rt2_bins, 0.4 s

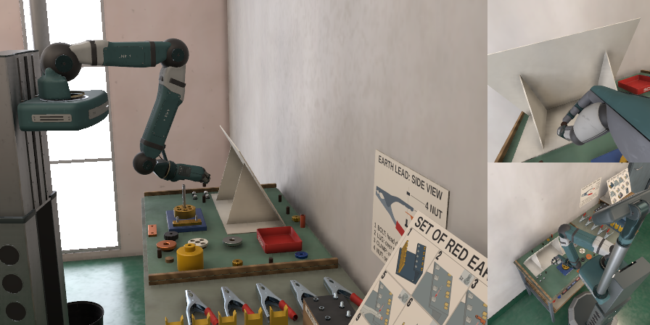R 435 239 120, 30 78 -55, 94 -33 5, 0, tips 15 36 124, 16 59 125, 7 44 64. Base. Camera 670 -1696 685, -5 97 -25, 100 5 -1

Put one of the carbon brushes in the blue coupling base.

0 107 72 145 129 127 100 255 128 128 128 128 128 128 128 128 128 128 128 128
